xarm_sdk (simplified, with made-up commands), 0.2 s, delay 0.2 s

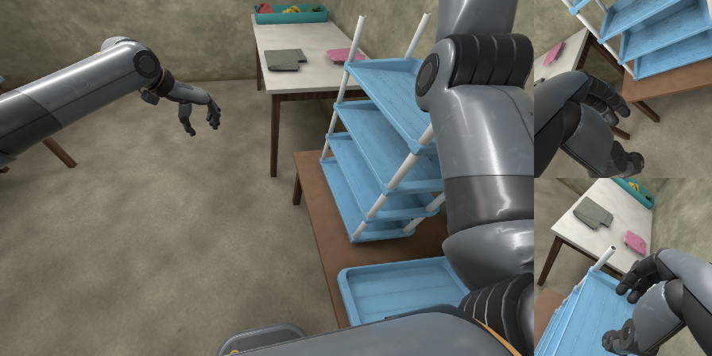R 644 -443 1349, 1 0 -100, 97 -22 1, 46, tips 17 15 124, 26 78 124, 6 78 125, -13 40 67. L 638 76 1035, 0 0 -100, -42 91 0, 46, tips 17 -15 123, 26 -78 124, 6 -78 124, -15 -78 121. Base. Head -10 50. Camera 125 -14 1397, 63 -11 -77, -17 -98 0
right.set_servo_cartesian([644.1, -443.4, 1349.2, 179.6, 0.1, 77.1])
right.set_gripper_position(411)
right.move_thumb(16.5, 15.1, 123.7)
right.move_index(26.4, 78.0, 124.2)
right.move_middle(5.6, 78.0, 124.5)
right.move_ring(-13.1, 40.3, 66.6)
left.set_servo_cartesian([637.6, 76.4, 1035.2, 179.9, 0.1, -155.4])
left.set_gripper_position(408)
left.move_thumb(17.0, -15.4, 123.4)
left.move_index(26.4, -78.0, 124.4)
left.move_middle(5.6, -77.9, 124.5)
left.move_ring(-15.4, -78.2, 121.1)
base.move(0.0, 0.0, 0.0)
head.move(-10.0, 50.0)

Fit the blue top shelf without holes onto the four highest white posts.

right.set_servo_cartesian([645.1, -442.7, 1348.6, 179.7, 0.2, 77.1])
right.set_gripper_position(407)
right.move_thumb(16.6, 15.3, 122.9)
right.move_index(26.2, 78.2, 124.3)
right.move_middle(5.6, 78.1, 124.5)
right.move_ring(-13.1, 40.3, 66.7)
left.set_servo_cartesian([638.7, 76.9, 1034.3, 179.9, 0.0, -155.4])
left.set_gripper_position(411)
left.move_thumb(17.4, -14.7, 123.5)
left.move_index(26.8, -78.3, 124.5)
left.move_middle(5.6, -78.2, 124.5)
left.move_ring(-15.1, -78.7, 121.3)
base.move(-82.3, 2.9, -4.2)
